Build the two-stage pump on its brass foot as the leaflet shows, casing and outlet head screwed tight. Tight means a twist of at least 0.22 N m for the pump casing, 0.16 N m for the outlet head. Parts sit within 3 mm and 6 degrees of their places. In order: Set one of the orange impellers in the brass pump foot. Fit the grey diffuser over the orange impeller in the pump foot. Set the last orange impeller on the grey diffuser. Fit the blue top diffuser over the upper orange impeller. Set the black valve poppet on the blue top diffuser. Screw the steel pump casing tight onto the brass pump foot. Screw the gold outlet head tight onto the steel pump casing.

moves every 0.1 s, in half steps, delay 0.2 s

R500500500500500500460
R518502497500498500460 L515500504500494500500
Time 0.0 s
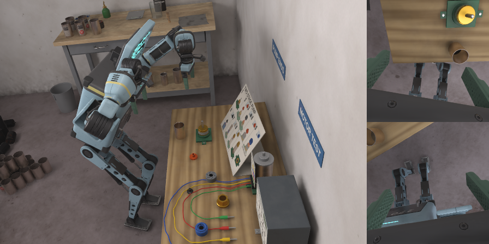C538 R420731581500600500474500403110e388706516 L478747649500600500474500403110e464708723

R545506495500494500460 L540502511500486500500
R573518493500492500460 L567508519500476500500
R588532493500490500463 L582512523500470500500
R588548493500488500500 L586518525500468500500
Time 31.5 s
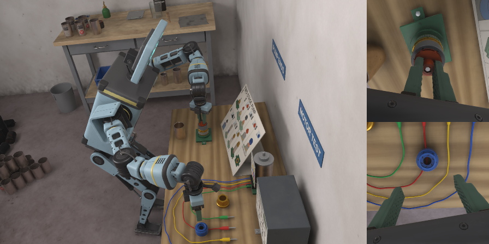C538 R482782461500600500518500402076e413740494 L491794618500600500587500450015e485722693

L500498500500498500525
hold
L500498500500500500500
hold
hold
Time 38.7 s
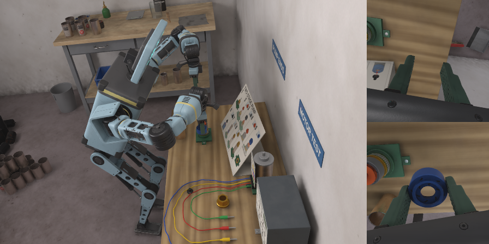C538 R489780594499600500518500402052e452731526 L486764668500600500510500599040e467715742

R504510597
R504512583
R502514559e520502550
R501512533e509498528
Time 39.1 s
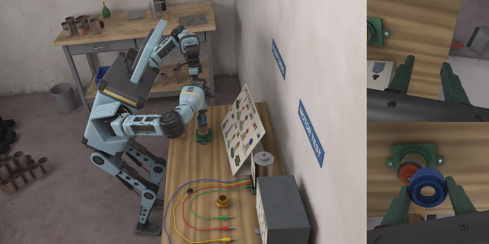C538 R490782614499600500518500402052e461731542 L486764668500600500510500599040e467715742

R501506512
hold
hold
R499516498
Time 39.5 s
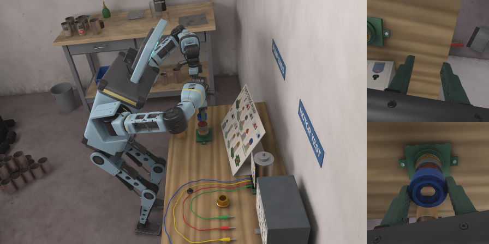C538 R490784619499600501518501402052e462731546 L486764668500600500510500599040e467715742

R496534498
R498536497503500500500
R500528500 L500500500
R500524500500500500500
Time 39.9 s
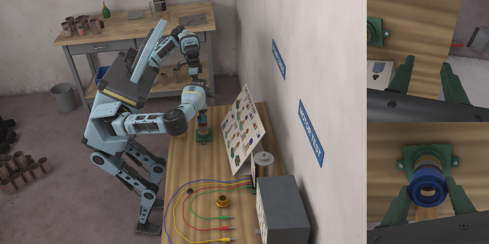C538 R490789619499600501518501402052e463734545 L486764668500600500510500599040e467715743

R498520501
R500510500
hold
hold
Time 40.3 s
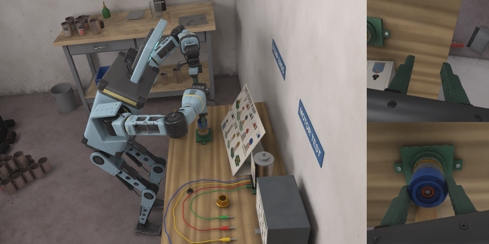C538 R490793619499600501518502402052e463737545 L486764668500600500510500599040e467715743

R500502500500500500523
hold
hold
hold
R500490500
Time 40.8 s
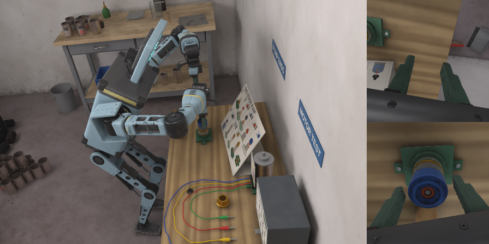C538 R490793619499600501518502402075e463737545 L486764668500600500510500599040e467715743

R500472500
R500452486
R493440459
R486446431e470468443
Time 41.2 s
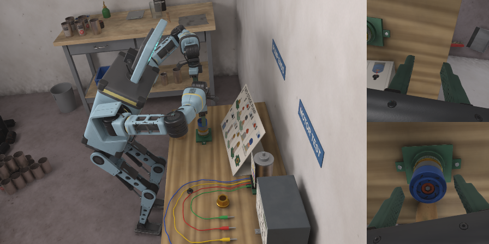C538 R490787618499600501518501402075e462734544 L486764668500600500510500599040e467715743

R482466410
R480482402
R480490397
R480496394
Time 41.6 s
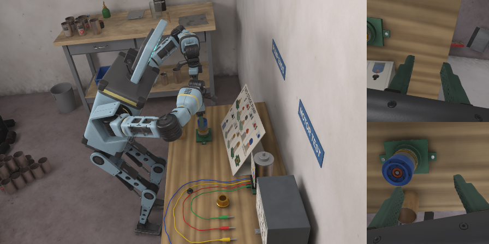C538 R486779599500600502518502402075e454730528 L486764668500600500510500599040e467715743

R480500397e437508424
R480502397e435508431
R480506397e430510434
R480514397
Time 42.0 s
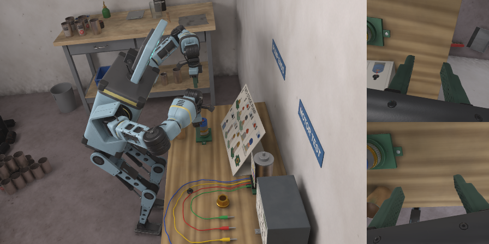C538 R482778576500600502518502402075e440733511 L486764668500600500510500599040e467715743

R481520399
R481528399497500500500
R481534403
R482542408
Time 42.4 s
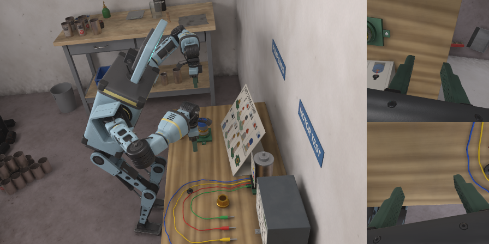C538 R478783554500600501518501402075e423738498 L486764668500600500510500599040e467715743

R482550410e433520471
R483556412
R484560414
R485560423
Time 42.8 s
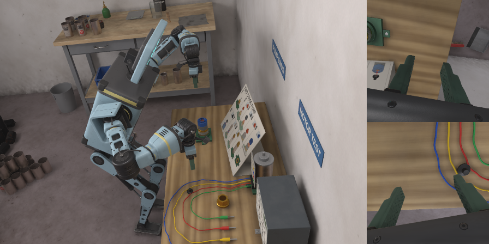C538 R474793534500600501518501402075e408743492 L486764668500600500510500599040e467715743

R486556431
R489546446
R492530464
R495516482
